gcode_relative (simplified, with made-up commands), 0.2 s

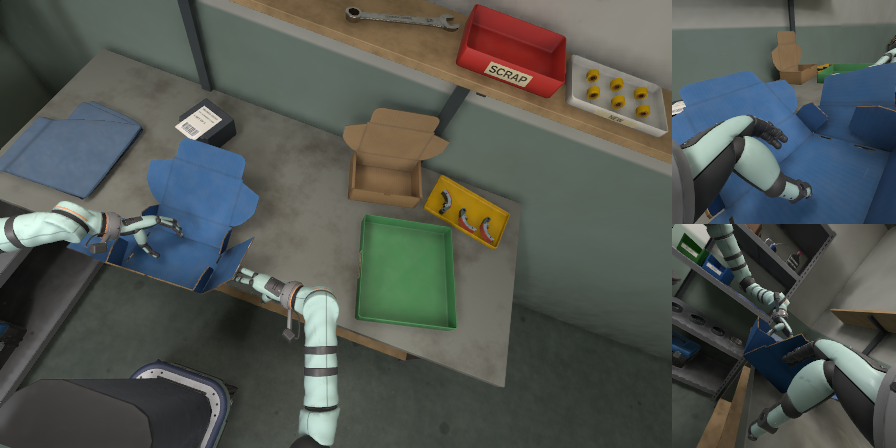R 487 -208 933, -6 53 -85, 26 83 50, 81, tips 13 -11 103, 18 86 105, 4 90 106. L 525 29 920, -18 -58 -79, -94 34 -4, 60, tips 13 -3 104, 18 -76 106, 3 -76 106. Base. Camera 336 -354 1757, 43 0 -90, 30 -94 15

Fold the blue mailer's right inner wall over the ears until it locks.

T1 G91 G1 X-1.7 Y-1.6 Z3.1 A1.7 B0.3 C-1.3 S80.6
T2 G91 G1 X2.1 Y1.3 Z-8.5 A6.2 B-2.7 C-4.9 S60.3
